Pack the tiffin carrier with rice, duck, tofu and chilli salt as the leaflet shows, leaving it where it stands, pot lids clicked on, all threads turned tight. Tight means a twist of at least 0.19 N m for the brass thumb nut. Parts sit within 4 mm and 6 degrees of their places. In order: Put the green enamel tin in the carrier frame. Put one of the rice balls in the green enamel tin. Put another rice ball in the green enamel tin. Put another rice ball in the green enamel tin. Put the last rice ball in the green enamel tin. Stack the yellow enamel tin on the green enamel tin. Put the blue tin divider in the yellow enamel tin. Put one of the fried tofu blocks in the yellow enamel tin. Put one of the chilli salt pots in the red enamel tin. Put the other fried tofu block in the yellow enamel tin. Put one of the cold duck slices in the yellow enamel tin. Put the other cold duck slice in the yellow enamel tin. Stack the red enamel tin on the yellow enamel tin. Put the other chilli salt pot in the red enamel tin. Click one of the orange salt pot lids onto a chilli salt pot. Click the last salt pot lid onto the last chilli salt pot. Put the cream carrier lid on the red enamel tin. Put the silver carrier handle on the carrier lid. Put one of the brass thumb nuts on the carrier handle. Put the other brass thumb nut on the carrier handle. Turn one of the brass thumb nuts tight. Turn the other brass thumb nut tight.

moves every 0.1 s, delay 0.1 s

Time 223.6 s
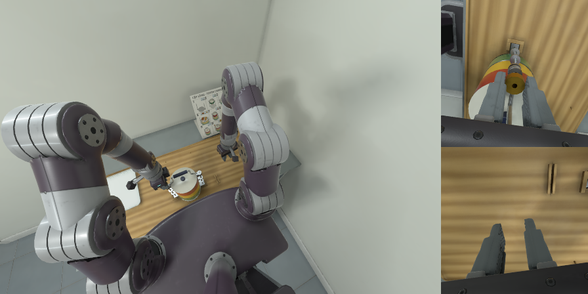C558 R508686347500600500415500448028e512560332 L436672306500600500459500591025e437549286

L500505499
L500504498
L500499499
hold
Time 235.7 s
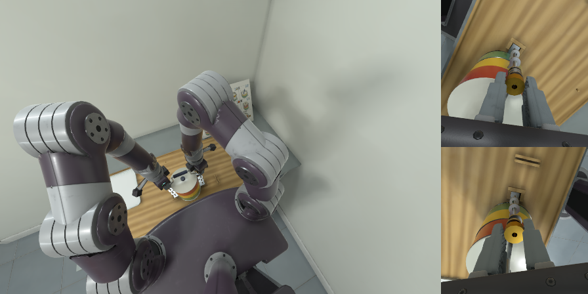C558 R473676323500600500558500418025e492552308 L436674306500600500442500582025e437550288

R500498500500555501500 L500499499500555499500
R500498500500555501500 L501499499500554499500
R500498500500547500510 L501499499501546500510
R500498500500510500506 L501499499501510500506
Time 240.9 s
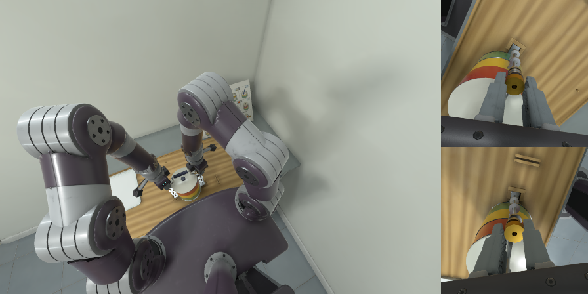C558 R474677323500600500557500418025e492553309 L436675306500600500443500582025e437551288

R500500500500554500500 L501499499500554500500
R500500500500554500500 L501499499500554500500
R500500500500547500510 L501499499500547500510
R500500500500510500506 L501499499500510500506
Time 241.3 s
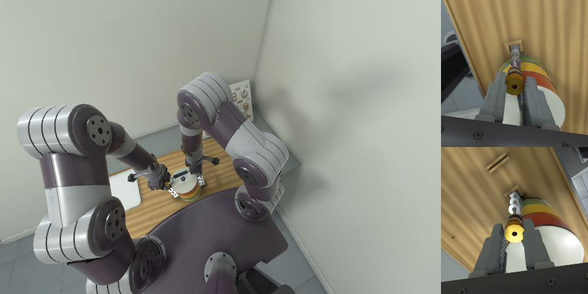C558 R473677323500600500483500402029e492553309 L436675306500600500518500598024e437551288

R501500499500469500500 L501499500500470500500
R501499498501449500500 L501499500500450500500
R501499498501446500500 L500499499500446500500
R501499499500446500500 L500499499500446501500
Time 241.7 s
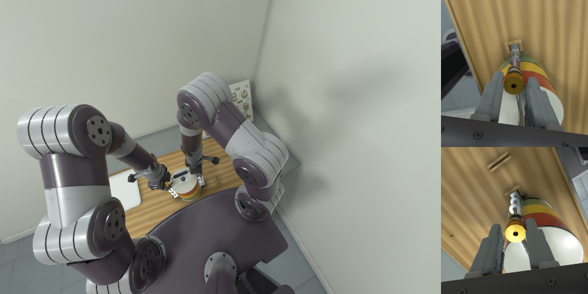C558 R473677323500600501524501403031e491553308 L436675306500600500478500597030e437551287

R500499500500446500500 L500500499500445501500
R500499500500446500500 L501500499500446500500
R501499499500453500484 L501499499500453500485
R501499499500490500500 L501499499500490500500
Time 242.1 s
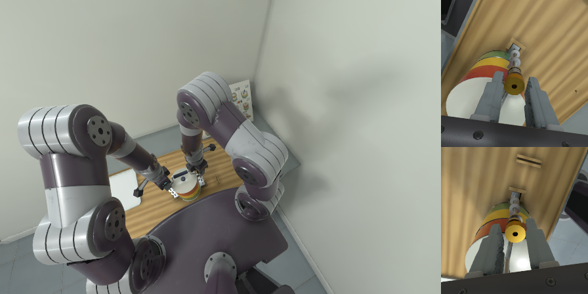C558 R473677323500600500586500449030e492553309 L436675306500600500415500552030e437551287

R500499499501531500500 L501499499500531500500
R500499499500550500500 L500499499500551500500
R500499499500554501500 L500499499500554499500
R500499499500555500500 L500499499500554499500
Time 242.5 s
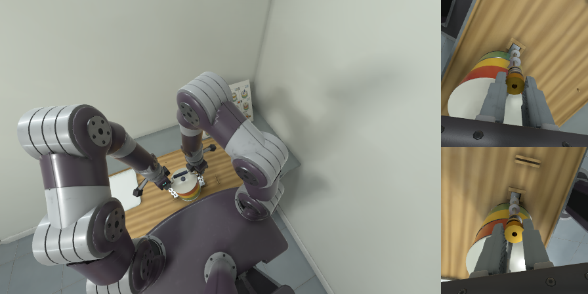C558 R473677323500600500558500418024e491553308 L436675306500600500444500583024e437551287

R500499499500554500500 L500499499500554500500
R500499499500554501500 L500499499500555500500
R500499500500547501510 L500499499501547500510
R500499500500510500507 L500499499501510500507
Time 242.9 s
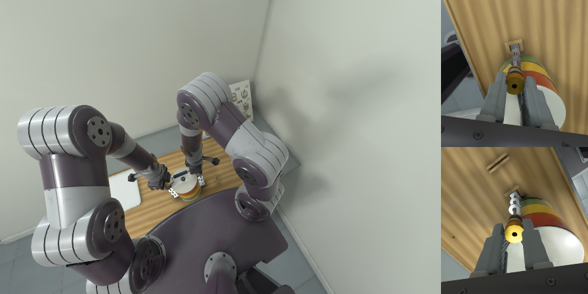C558 R473677323500600500483500402024e492553308 L436675306500600500519500598026e437551287

R500499500500470500500 L500499499500469500500
R501500499500449500500 L501500499499449500500
R501500499500446500500 L501500499499446500500
R500499499501445500500 L501499499500446501500
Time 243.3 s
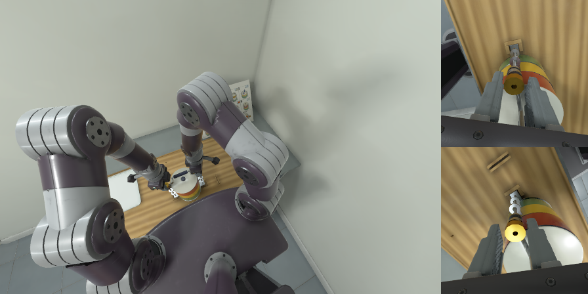C558 R473677323500600500524500403034e492553309 L436675306501600500478500597031e437552287

R500499499501445500500 L500499499500445501500
R501499498500446500500 L501499499500446500500
R501499499500453500485 L501499499500453500485
R501500499500490500500 L500499499500490500500
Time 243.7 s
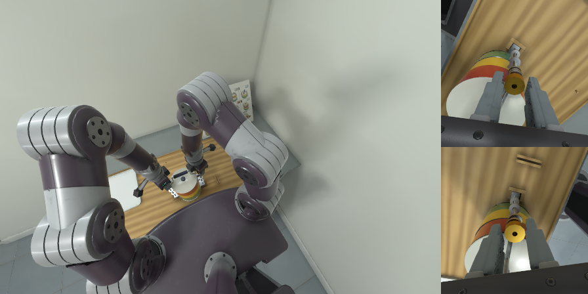C558 R473677323500600500586500449025e492553309 L436675306500600500415500552031e438551287

R501500500500531500500 L500499499500531500500
R501500500500551500500 L500500499500551500500
R501500500500555500500e501501500 L500499499500555500500e500499504
R501500500500556500500 L500499499500555500500
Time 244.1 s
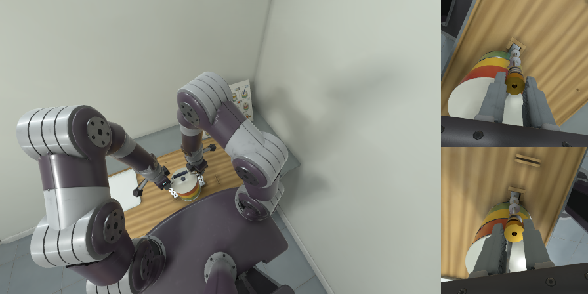C558 R473677323500600500559500419025e492553309 L436675306500600500443500582025e437551288

R501500500500555500500 L500499499500555500500
R501500500500555500500 L500499499500555499500
R501499500500548500510 L500499499500548499510
R500499500500511500506 L500499499500510500506
